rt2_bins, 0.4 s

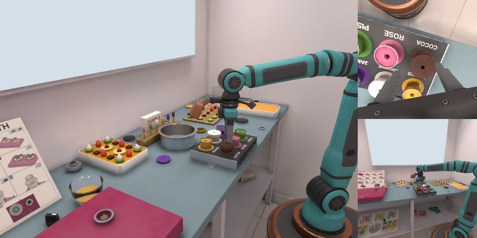R 353 398 117, 0 0 -100, -70 72 0, 71. Base. Camera -202 1181 524, 69 -64 -33, -68 -73 -2

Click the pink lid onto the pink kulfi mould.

0 149 55 131 129 127 117 90 128 128 128
